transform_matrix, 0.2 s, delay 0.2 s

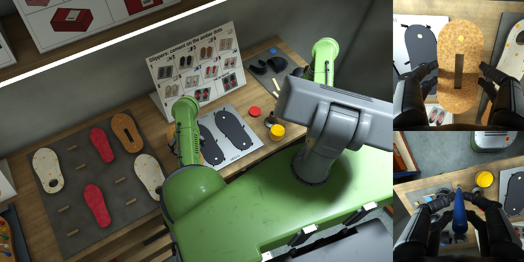R 471 -388 182, 0 0 -100, -1 100 0, 9, tips 18 -11 146, 18 14 146, -18 6 145, -18 -4 145. L 468 97 85, 0 1 -100, -20 98 1, 74, tips 18 46 147, 18 -44 147, -18 -49 147, -18 48 146. Base. Camera -146 271 1192, 51 -18 -84, -33 -94 0
right matrix: -1.000 -0.010 0.004 0.471 -0.010 1.000 -0.003 -0.388 -0.004 -0.003 -1.000 0.182; gripper: 0.009; thumb: 0.018 -0.011 0.146; index: 0.018 0.014 0.146; middle: -0.018 0.006 0.145; ring: -0.018 -0.004 0.145
left matrix: -0.981 -0.196 -0.004 0.468 -0.196 0.980 0.013 0.097 0.001 0.013 -1.000 0.085; gripper: 0.074; thumb: 0.018 0.046 0.147; index: 0.018 -0.044 0.147; middle: -0.018 -0.049 0.147; ring: -0.018 0.048 0.146
base: 0.000 0.000 0.000

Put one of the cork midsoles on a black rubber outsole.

right matrix: -1.000 -0.010 0.004 0.471 -0.010 1.000 -0.002 -0.388 -0.004 -0.002 -1.000 0.182; gripper: 0.000; thumb: 0.018 0.005 0.138; index: 0.018 -0.010 0.135; middle: -0.018 -0.015 0.133; ring: -0.018 0.018 0.132
left matrix: -0.981 -0.195 0.000 0.488 -0.195 0.981 0.002 0.010 -0.001 0.002 -1.000 0.070; gripper: 0.059; thumb: 0.018 0.028 0.145; index: 0.018 -0.018 0.143; middle: -0.018 -0.024 0.145; ring: -0.018 0.020 0.143
